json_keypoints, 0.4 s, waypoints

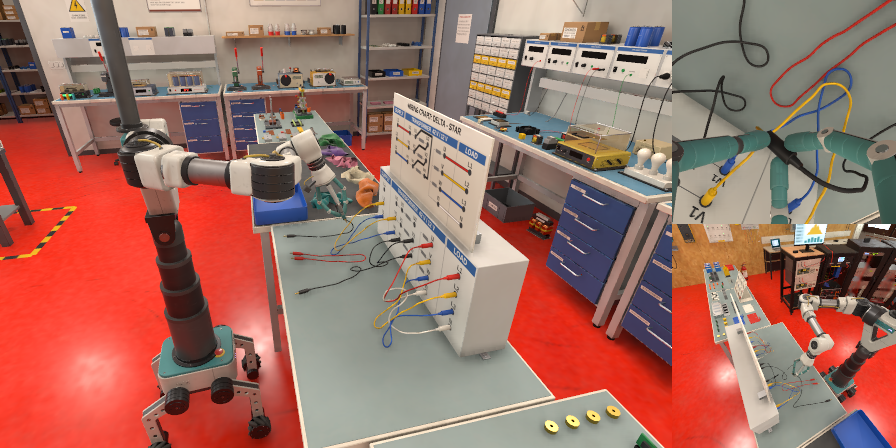R 610 -102 997, 40 -3 -92, -2 100 -4, 15, tips 0 -20 200, 10 1 197, -11 1 197. Base. Camera 258 -1279 1619, 24 85 -48, 96 -28 -1
{"arm": {"points": [562.9, -98.5, 1106.9, 610.6, -119.1, 997.4, 610.1, -84.4, 996.1], "thumb": [0.0, -20.4, 199.9], "index": [10.1, 1.4, 197.0], "middle": [-10.6, 1.3, 196.8]}, "base": [0.0, 0.0, 0.000]}

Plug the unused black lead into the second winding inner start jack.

{"arm": {"points": [602.5, -151.0, 1091.9, 673.6, -161.2, 995.2, 659.9, -149.6, 986.0], "thumb": [0.0, -19.7, 199.8], "index": [-7.7, -0.7, 190.4], "middle": [6.3, -1.1, 190.7]}}
